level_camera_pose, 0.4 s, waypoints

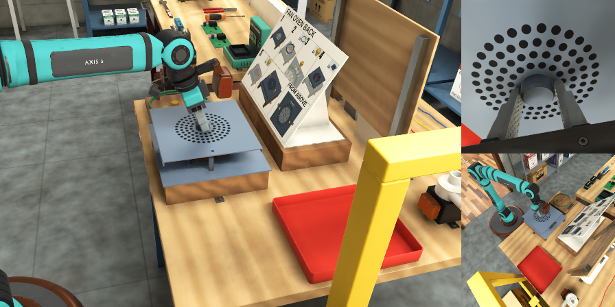R -59 638 1020, 30 95 9, -26 -1 96, 39. Camera 1649, 2 59 81, 100 -3 0
R485659505530595509474499596039

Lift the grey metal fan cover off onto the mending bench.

R495655463530595509474500596029
